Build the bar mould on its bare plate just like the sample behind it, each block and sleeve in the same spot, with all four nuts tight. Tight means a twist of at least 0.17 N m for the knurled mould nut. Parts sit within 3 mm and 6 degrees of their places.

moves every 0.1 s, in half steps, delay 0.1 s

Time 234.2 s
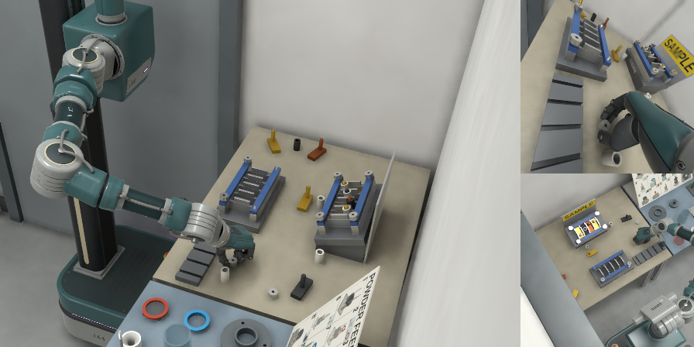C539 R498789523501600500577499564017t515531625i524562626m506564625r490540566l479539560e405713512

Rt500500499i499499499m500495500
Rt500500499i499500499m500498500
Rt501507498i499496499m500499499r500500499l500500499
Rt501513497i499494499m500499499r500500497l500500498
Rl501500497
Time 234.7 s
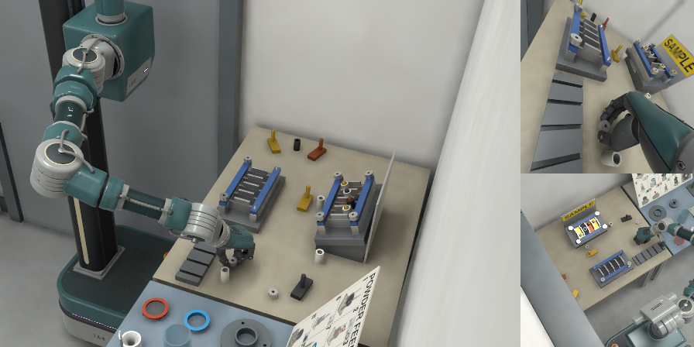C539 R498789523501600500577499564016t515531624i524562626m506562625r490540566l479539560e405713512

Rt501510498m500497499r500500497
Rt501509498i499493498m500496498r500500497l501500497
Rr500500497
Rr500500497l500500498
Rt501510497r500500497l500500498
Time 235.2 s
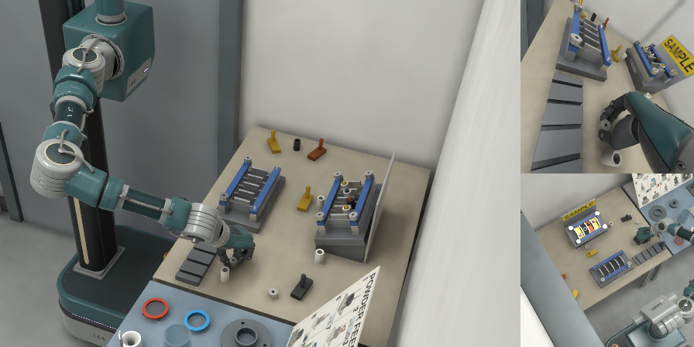C539 R498789523501600500577499564014t515532625i524561626m506562625r490540561l479539555e405713512

Rl500500498
R499494503t501511497r500501497l500501498
R499474503l500501498
R499450503i499493498
R499428504r499501499l500501499
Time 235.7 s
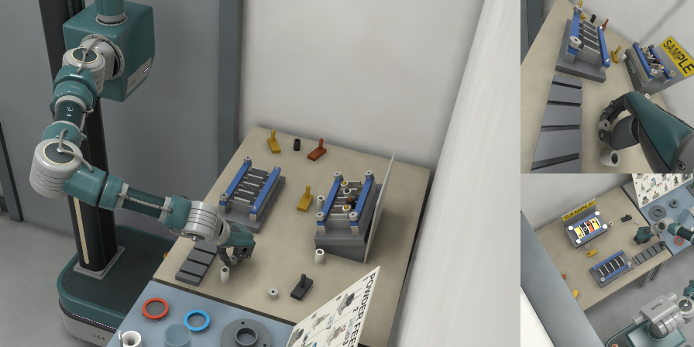C539 R498783523501600500577499564014t514532625i524561626m506562625r491541557l479540552e404712512

R501418510m500496499
R509418526500498500500
R517426547501496502500t501511497m500495498r500502499l500501499e510478499
R528448577501494502500e530480500
R533472599500494500500t502512497
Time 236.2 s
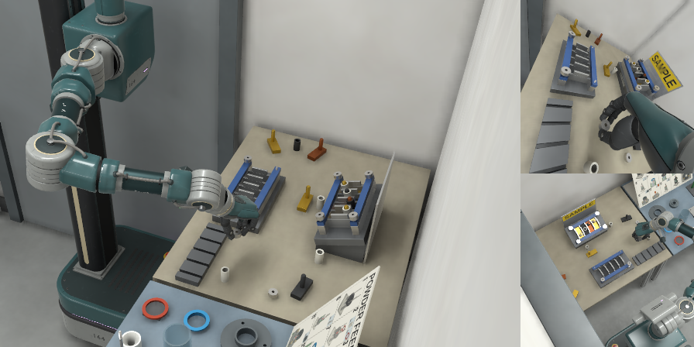C539 R501767532501600500575499566014t514532625i524561626m506562625r490543556l478542551e404707512

R536492613500494500500
R538498614500494500500
R539498616500492500500
R539498616500492500500e572494512
R537498616500492500500e576490517
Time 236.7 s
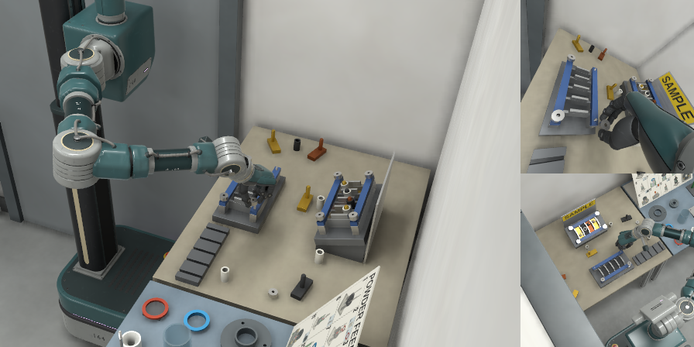C539 R511766559500600500571500570014t515533625i524561626m506562625r490543556l478542551e420706514

R538498614500492500500e578492521
R538498614502492499500e580498527
R538500614501494497500e585496536
R536502613499494498500
R534504609499494498500
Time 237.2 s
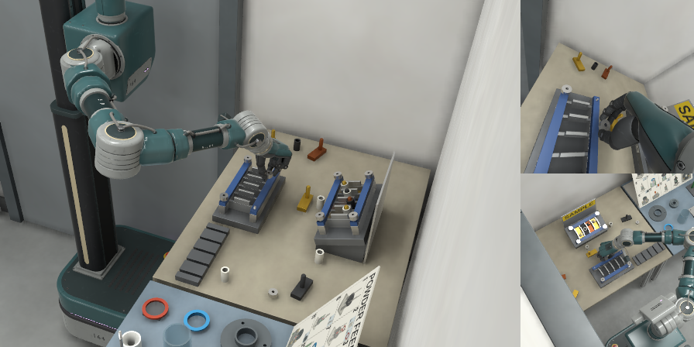C539 R521766587500600501567499575014t515533625i524561626m506562625r490543556l478542551e441704522

R528514585500494500500
R520524561
R509518531
hold
hold
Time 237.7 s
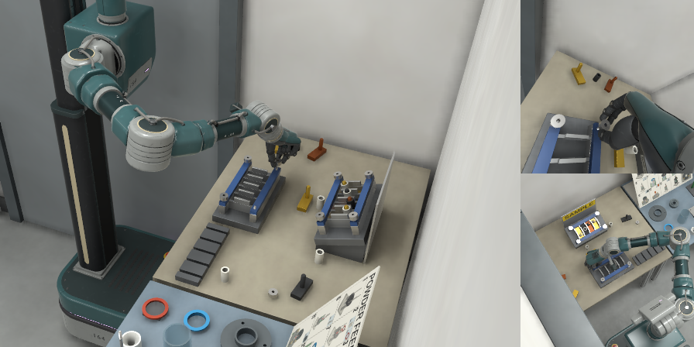C539 R525770600500600501565500576014t515533625i524561626m506562625r490543556l478542551e451706528

hold
hold
R496506501502500499500
R495510498504500501500
R495514498
R498512501
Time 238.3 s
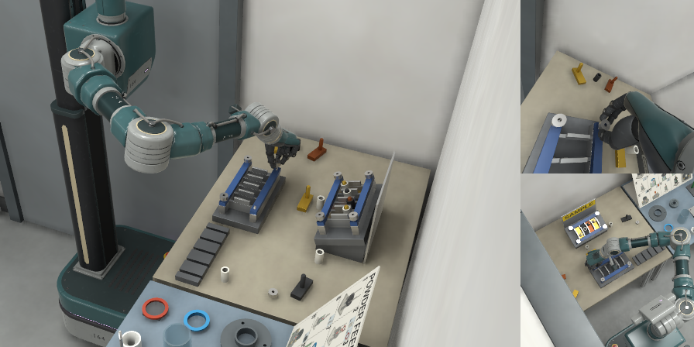C539 R525771600500600503565498576014t515533625i524561626m506562625r490543556l478542551e450708527

hold
R499502503
Re500496500
hold
Ri498492497
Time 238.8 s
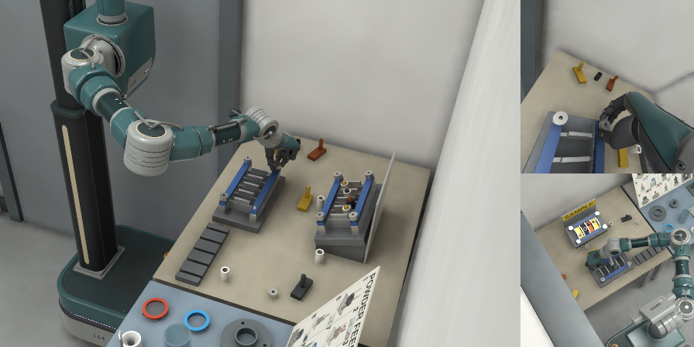C539 R525773600500600503565498576014t515533625i524561626m506563625r490543556l478542551e450708527

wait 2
Rt500506498i499496499m500497499
Rt501500500i501500500m500499500
Rt500499500i500501500m500501500
Rt500498500i500501500m500502500
Rt500498500i500502500m500502500
R499500503t500497500i500502500m500503500
Rt500495500i500505500m500505500r500499504l500499503
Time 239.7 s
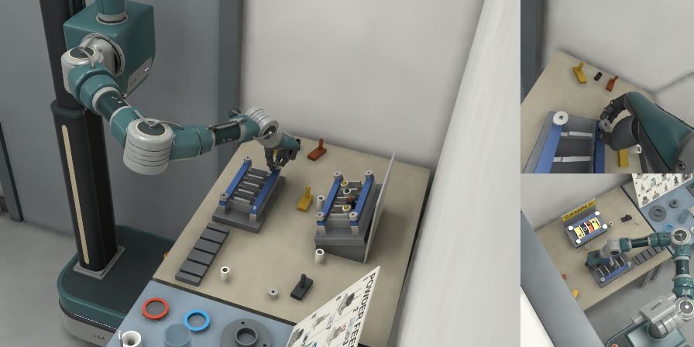C539 R525773600500600503565498576021t515529625i525565626m506566625r490543556l478542551e450708527

Ri499504500m500504500
Ri499502500m500501500r500498507l501498506
Rm500498500l500499504
Rm500498500r500501503l500500503
Rr500500502l500500502
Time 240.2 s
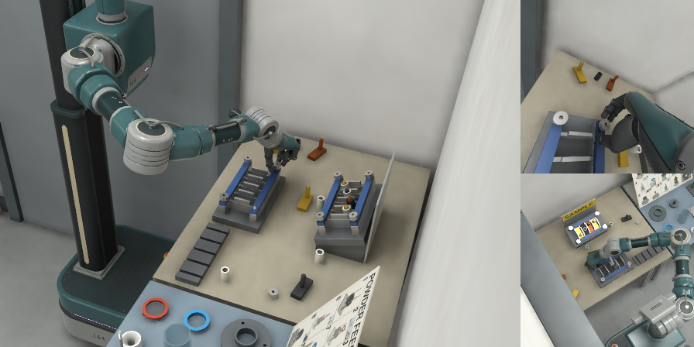C539 R525773600500600503565498576026t515526625i524568626m506567625r490541564l478540558e450708527

Rr500500502
hold
Rl501500501
R495498504r500499501
R474498505498498501500
R461496503496498499500l500500501
R493496479
R537498461i500500499m500494498
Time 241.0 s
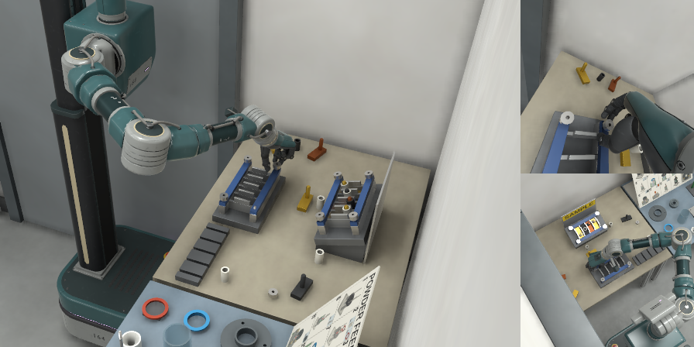C539 R521772600500600501564499577030t515526625i524568626m507575627r490540566l479539559e448707526

R562500482m500490497e528504520
R550502522i499495499m500491498e543500531
R504498558i499495499m500499500e531488523
R458498560m500502501
R435498519t502502500
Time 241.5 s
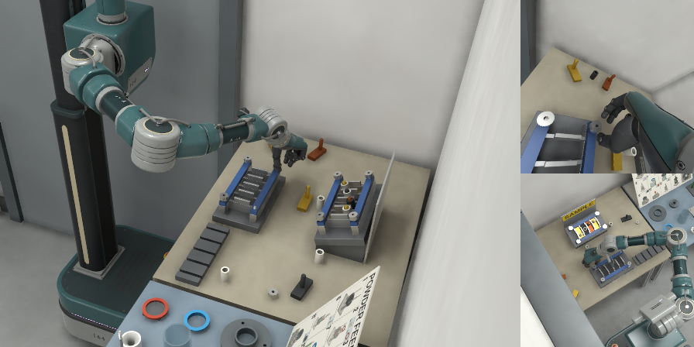C539 R528772602500600501564500577029t509522625i524567625m506565625r490540566l479540560e454706530

R442498480t509508499i500501500
R496498446t503504499
R544500446
R567502478m499493498e528504520
R552502522i499496500m499492498
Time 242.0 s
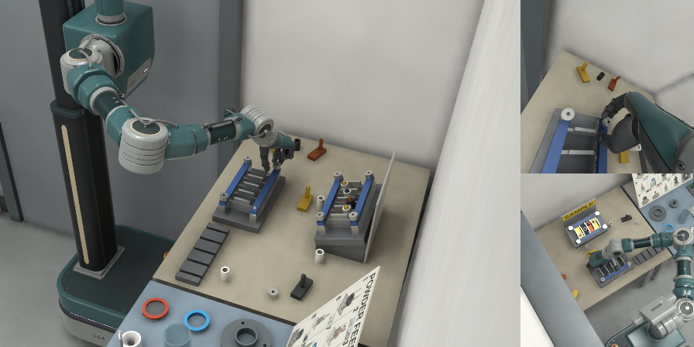C539 R525772597500600502563499577030t515527624i525573626m507570626r490540566l479540560e450707528

R501500557i499496500m500498499
R457498558
R433498522t502501500m500501500
R441500483t509506500
R496500446
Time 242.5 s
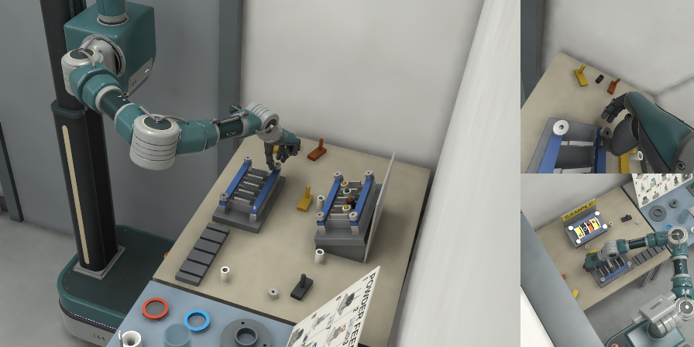C539 R521772604500600501564499577027t514525624i523567626m507567625r490540566l479540560e450705527

R546500443t501501500e494508496
R567502478m499493499e528502520
R552502522t499500500i499496499m499492498
R501500557m500498499
R457498558
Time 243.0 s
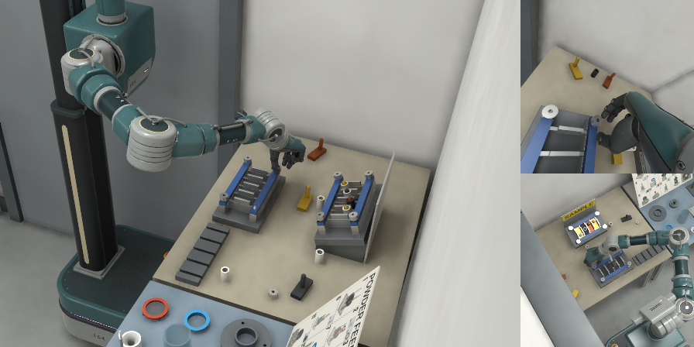C539 R530773601499600501564499577026t513525624i524567625m506566625r490540566l479540560e454706530

R433498520m500501500
R441498483t509506500
R496500448
R544502446t501501500e497508497
R567502478
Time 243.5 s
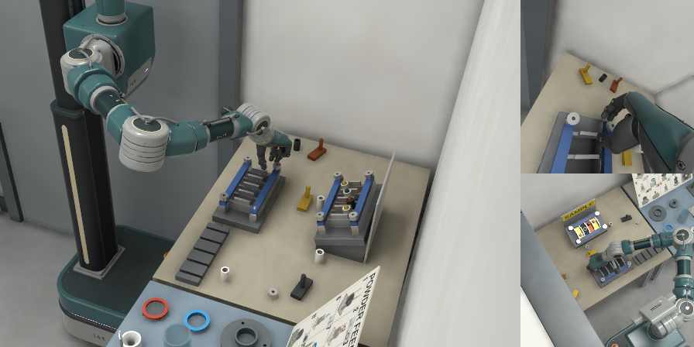C539 R522772599500600502563499577030t516526624i524567625m508575627r490540566l479540560e449706527

R552502520m499492498
R501500557m500498500
R455498558m500500501
R433498522m500501501
R443498482t508507500m500501500e457494469
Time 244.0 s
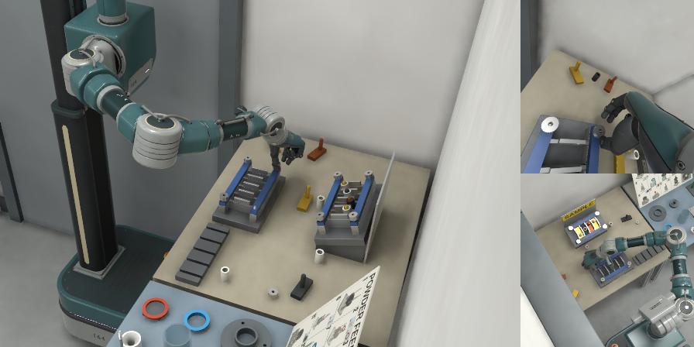C539 R523772604500600501564499577029t513523625i524567625m506567626r490540566l479540560e452705529

R496500446e468502475
R544500444t500501500e497510497
R567504478m499493498e528510520
R552502522m499491498
R501498557i499496500m500498500
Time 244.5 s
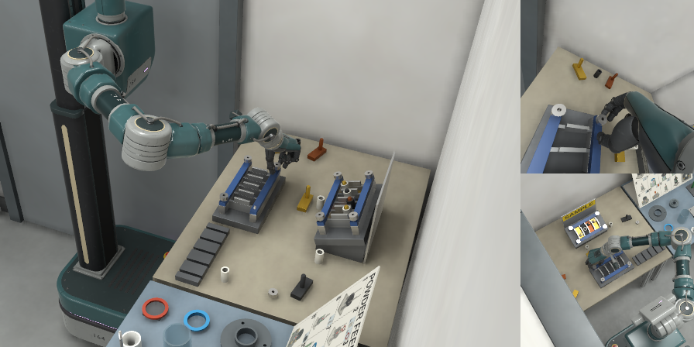C539 R529773597500600502564499577026t515527624i524569626m507568625r490540566l479540560e453706530

R456496560i500499500
R433496522m500501500
R443498482t509506500m500501500
R496500446
R544502444t501501500e497512497
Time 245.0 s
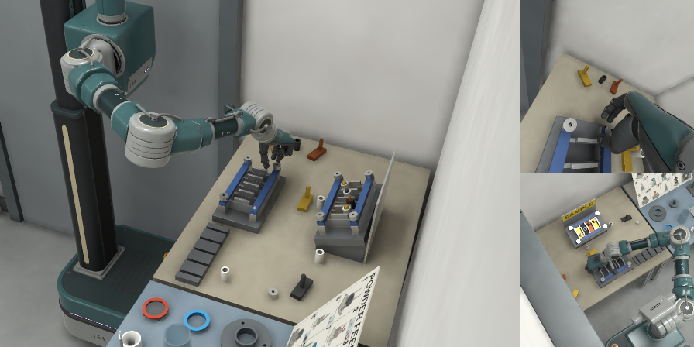C539 R520772601500600501564499577027t515526625i524567625m507570626r490540566l479540560e448704526

R567504478m499493498e531508521
R552502522t499500500m499491498e543500531
R501500557i499496499m500498500e532492525
R457496558
R435498521m500501500
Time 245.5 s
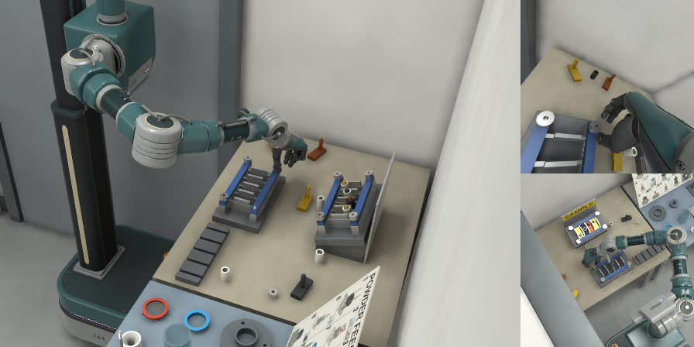C539 R528773602500600501564500577028t509523625i524567625m506566625r490540566l479540560e454704530

R443498482t509507499m500501500
R496500446t504504499
R544500444t501501500
R567504478e530510519
R552502522m499492498e540498530
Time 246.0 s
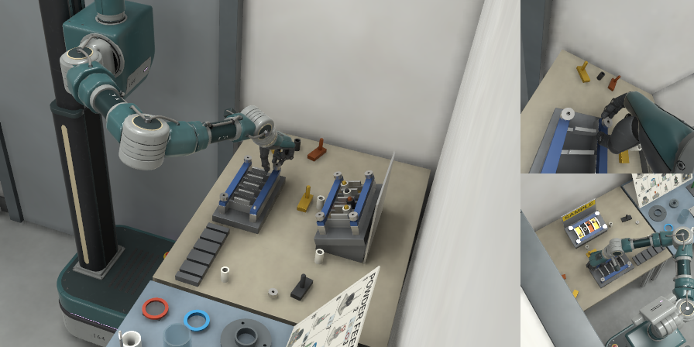C539 R525772597500600502563499577030t516527624i525573626m507570626r490540566l479540560e451705528

R501500557m500498500e532488525
R458498562e509482507
R453498542t502501500m500501500
R473498527t509507500
Rt504505499
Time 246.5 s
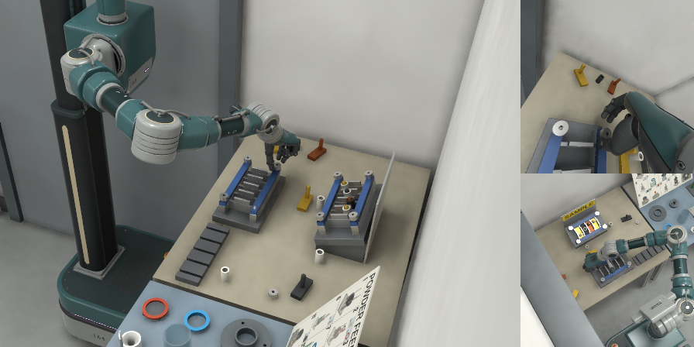C539 R524773606500600501564499577027t514524625i524567625m507567625r490540566l479540560e454702530

Rt501501499
Rt499500500
hold
R496500499
R479500482
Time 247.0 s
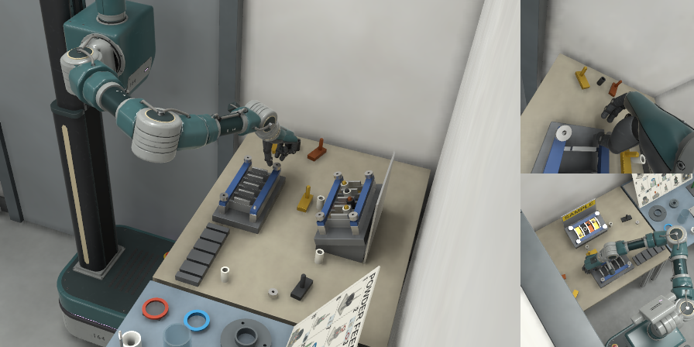C539 R524773606500600501564499577025t515527625i524567625m506567625r490540566l479540560e454702530

R466500459
R498498441
R542498445
R565502481m499492498
R552504522m499491498
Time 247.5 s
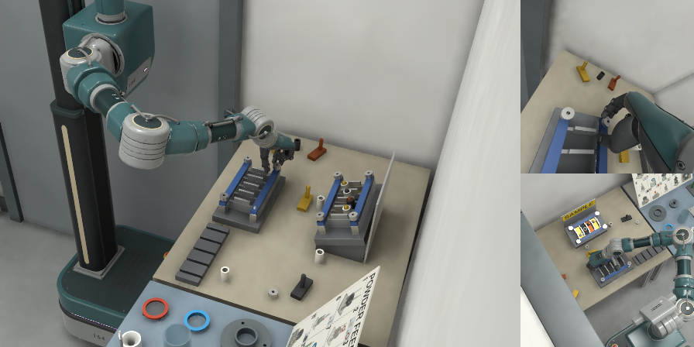C539 R527773596500600501564499577028t515527625i525571626m507569625r490540566l479540560e451705528

R504500558m500498500
R458496560e506472506
R433496522m500501500
R441498483t509506499
R496498446
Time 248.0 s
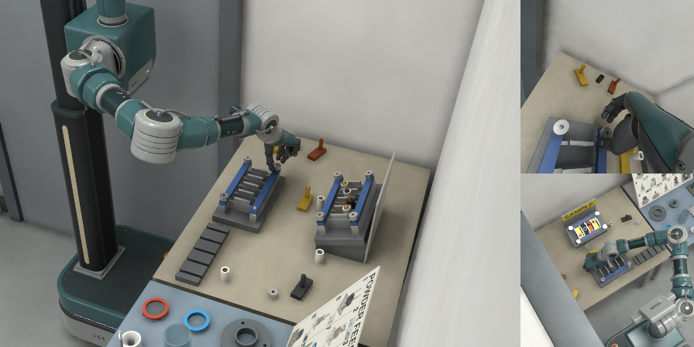C539 R520772602500600501564499577026t514526625i524567625m506567625r490540566l479540560e450702527

R544502444t501501500
R567504478
R552504522m499492498e543504531
R501500557m500498500e532488525
R457498558m500500501e506474506
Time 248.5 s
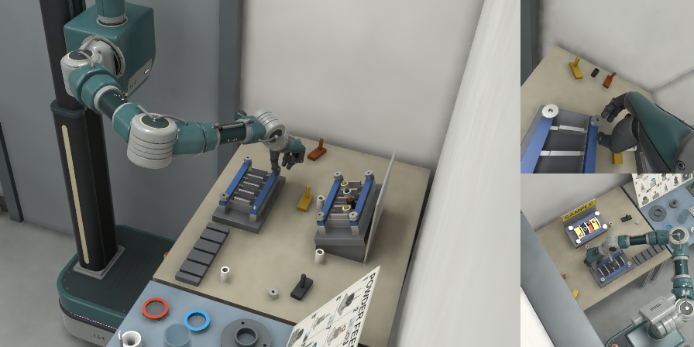C539 R530773601499600501564499577026t513526625i524567625m506566625r490540566l479540560e455703531

R433500522m500501500e477484483
R443498484t509506500
R496496446t503503499
R544502444t500501500
R565502479t499500500m499493499
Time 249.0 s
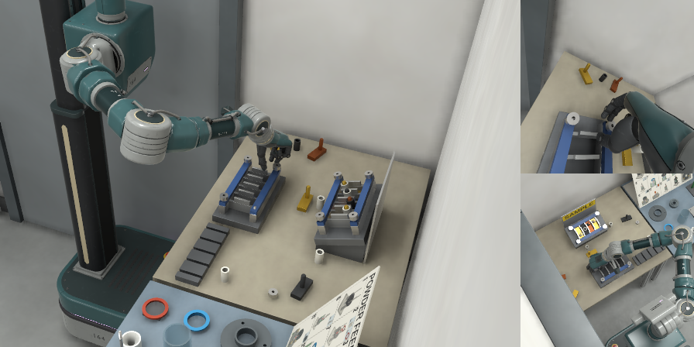C539 R522772599500600502563499577030t516527624i524567625m508576627r490540566l479540560e450703527

R552504522m499492498
R501500557m500498500e530484523
R457498558
R433496522m500501500
R441498483t509506500m500501500
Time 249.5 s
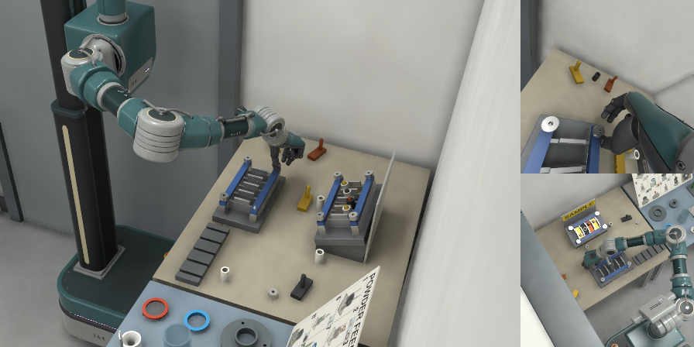C539 R525773604499600501564500577031t509521625i524567625m506567625r490540566l479540560e453701530

R496498446
R544502444t501501500
R567502478m499493499
R553504519t499500500m499491498e544500533
R503500556m500498500
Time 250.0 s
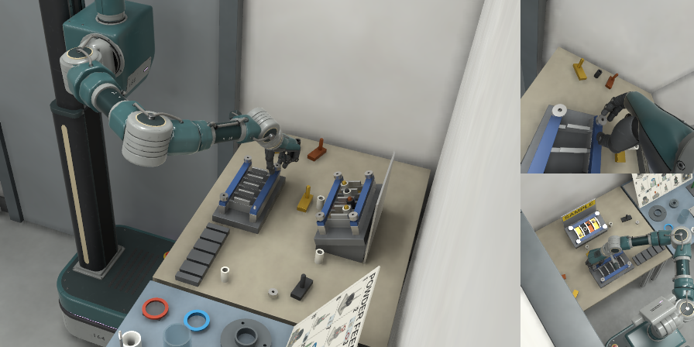C539 R528773597500600502564499577027t516526625i524569625m507568626r490540566l479540560e454703530

R457496558
R433496522m500501500
R441498483t509506500m500501500
R496500446
R544502444e497514497
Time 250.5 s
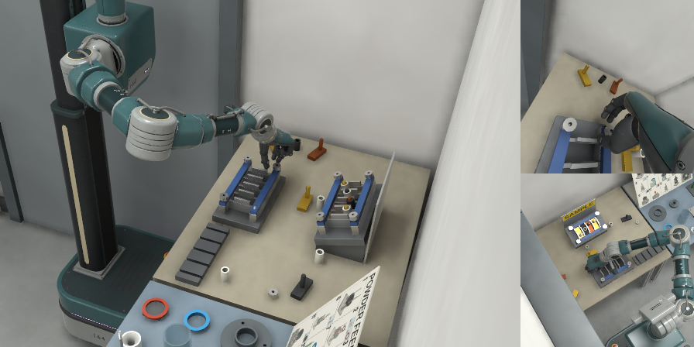C539 R520772600500600502563499577029t515526625i524567625m508573627r490540566l479540560e449701527

R569502478e528512520
R554502521m499491498e540504530
R501500557t499500499m500498499e530492523
R455498558t499500500e506478506
R433496522499500498500t502501500m500501500
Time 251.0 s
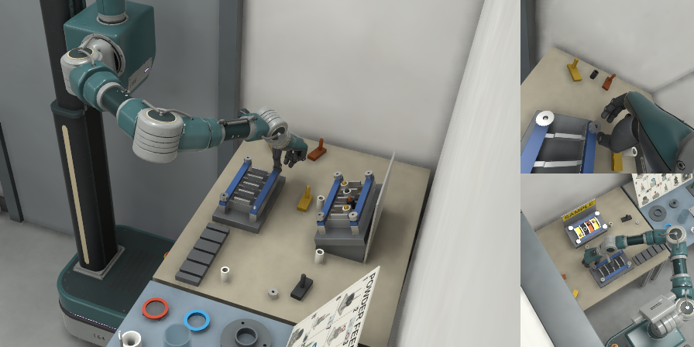C539 R527773603500600501564500577031t507521624i524567625m507566625r490540566l479540560e455700531

R443496484t509506500
R496500446
R544502444t501501500
R568502476t499500500
R553502519m499492498e544502533
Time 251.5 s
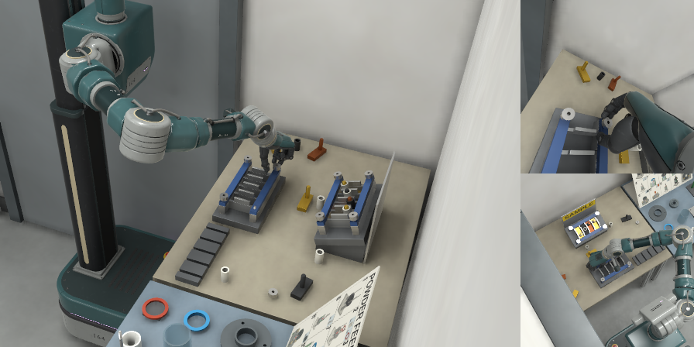C539 R527773596500600501564499577028t516526624i525571626m507569626r490540566l479540560e451702528

R501500557m500498500
R461496558
R458498519m500501500
R479502484t510506500
R503502471t506506499
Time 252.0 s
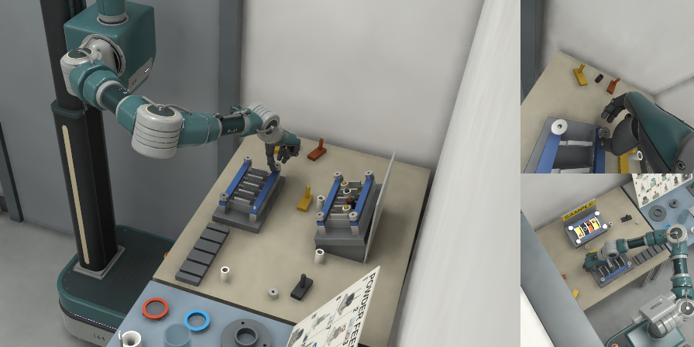C539 R524773603500600501564499577028t513524625i524567625m506567625r490540566l479540560e453700530

Rt501502500
Rt499500500
hold
hold
hold
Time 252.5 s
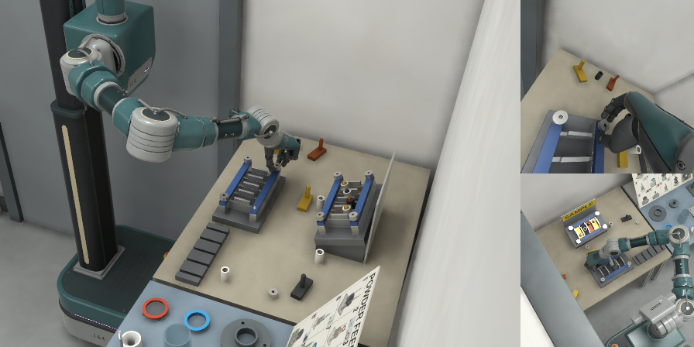C539 R525773600500600501564499577025t515527624i524567625m506568625r490540566l479540560e452701529

R499500503500492500500t500505500i500496500m500495500
R498502505500486500500
R498502505500488500500t500505500i500496500m500495500
Rt500504500i500496500m500495500
Rt500499500i500496500m500499500
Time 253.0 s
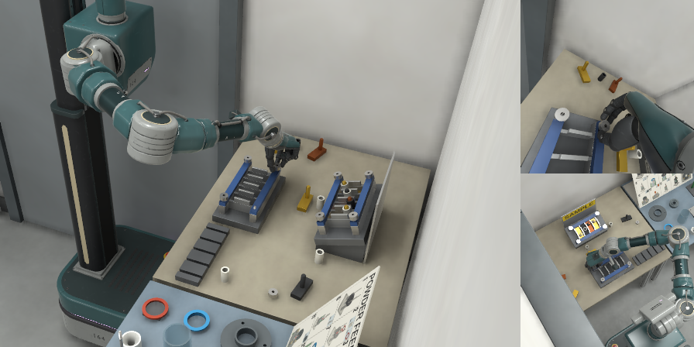C539 R525773600500600501558499581017t515530625i524562625m506563626r490540566l479540560e453702529

Ri500496500
R499500503t500505499i499499500m500497499
Rt501516495i499496498m500493497r500500498l500500498
Rt502520494i498493497m499490496r500500497
R498500501500512500500i499492497l501500497e501478502
R500498500500536500500t501517495r500500497
R502498499498554501500r500500497l501501498
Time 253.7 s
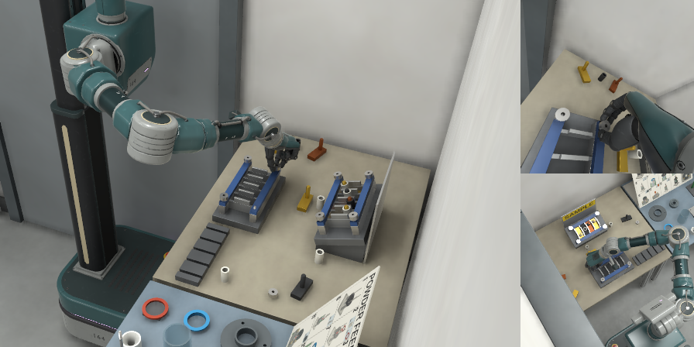C539 R525774600500600501566499575013t515532624i524560625m506562625r490540563l479540557e453698530

R500500500498562501500l500500498e497490499
R498500501500566500500m500490496r500500497l500500498e492538490
R500500500501562497500t504518494l500500498
R502498499499540498500i498492497m500489495r500501497l500501498e499532496
Rt507520493i497491497m500487495l500501498
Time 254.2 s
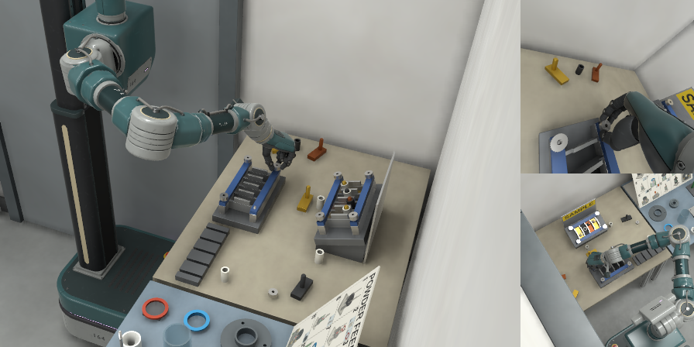C539 R525774600500600501593499536013t512533624i524560625m506562625r490540559l479540554e452702529

Rt507522492i497490496m499487494l500501498
Rr499501498l500501498
R500498500500502500500t507523491i498489496m499487494
R499500498500520500500r500501499
R499498498500546500500
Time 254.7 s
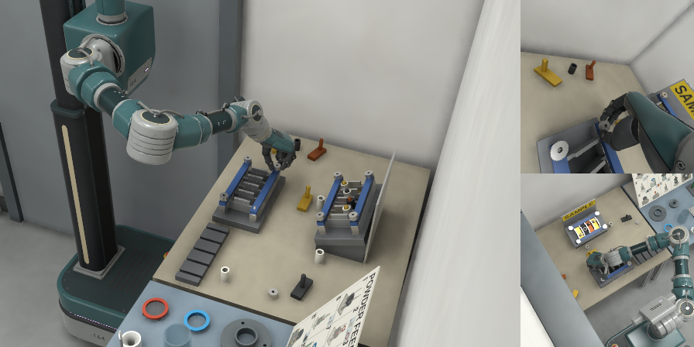C539 R525774600500600502594500534012t512533624i524560625m505561625r490541556l478542551e452703529

R498498501498564501500t507522492r500502500
R498500501498570501500e532510525
R499498503499552498500t508522492i497487495m500489495
R499498503499526498500
R498498501500508500500
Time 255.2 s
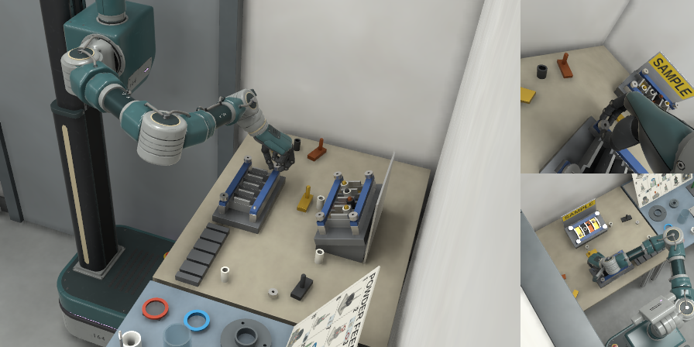C539 R525774600501600501599500488011t512534624i525560625m506560625r490543556l478542551e458706533

hold
Rt510522492i496487495
R499498503498508501500
R499500503498530501500
R499500503500552500500
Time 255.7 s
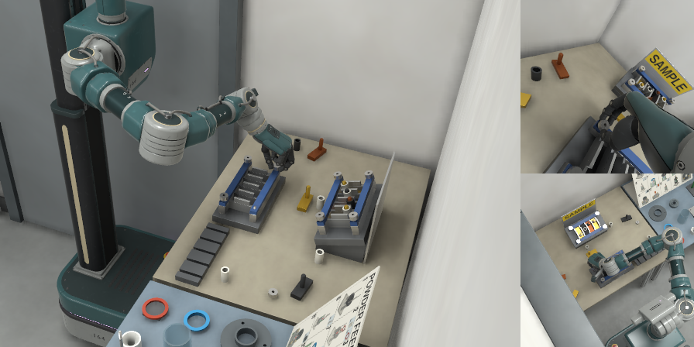C539 R525774600500600501599500483011t512534624i525561625m506560625r490543556l478542551e459706535

R499500503500564500500t511523491e541510543
R497498503500560500500
R498498505498536501500t512523491m500492496
Rt513523491i496485494m500494497
R498498507500502500500
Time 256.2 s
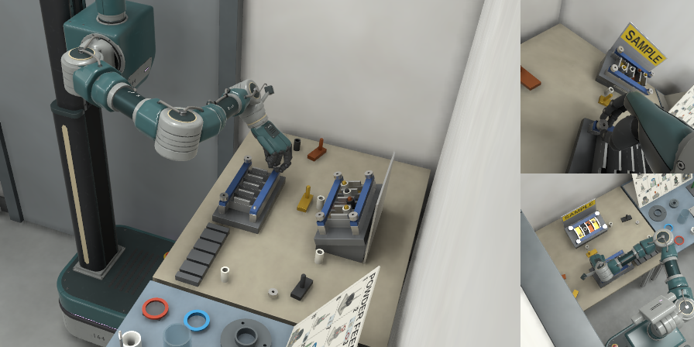C539 R524774599500600500583500445010t511534623i525562625m506557623r490543556l478542551e466708541

hold
R501498508i498483494m500497499
Rt511520492i498485494m500498499
Rt505509498i499493498m500499500
Rt500499500i499500500m500500499
Ri500501500m500501500
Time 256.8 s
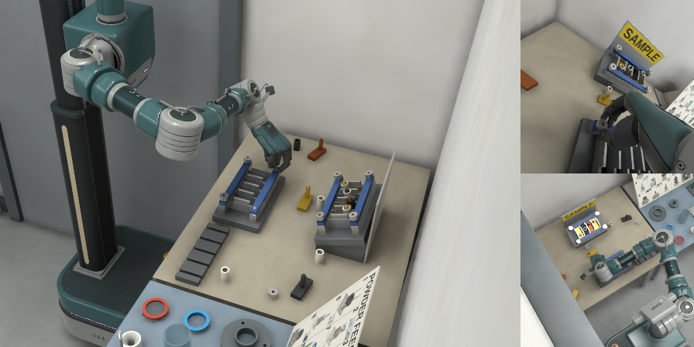C539 R524774599500600500583500444010t511533624i523563625m506555623r490543556l478542551e466708541

Rt501499500i500502500m500502500
Rt502499500i500502500m500502500
Rt502497500i500504500m500504500
Rt503493500i500506500m500510501r500498503l500498504
Rt504492500i500504500m501512502r500499503l500499503
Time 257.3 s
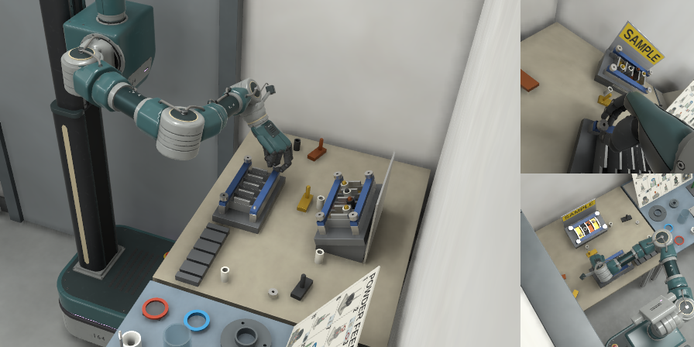C539 R524774600500600501583500444020t513529624i523568625m506561623r490543557l478541552e466708542

Rt502495501i500501500m501512502r500498506l501498506
Rm500504501r500500504
Rt500501500m500499500r500500504l500500503
Ri501500500r500500502l500500502
Rr500500502l500500502
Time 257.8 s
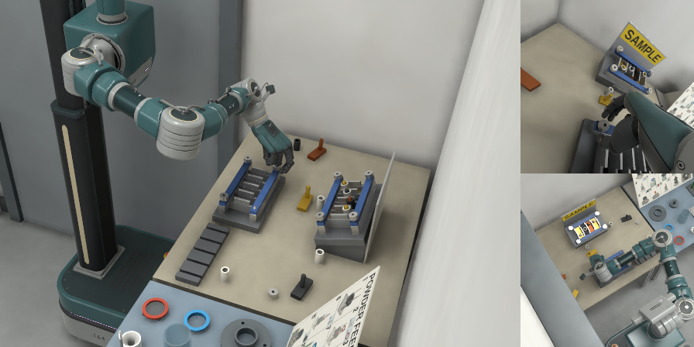C539 R524774600500600501583500445029t515525624i524569625m506569625r490541564l478539558e466708542

R499500503
Rr500499501
R497494499t500498500i500501500m500502500r500499501
R498476488
R499462466r500500501
R500466428r500500501
R496480393
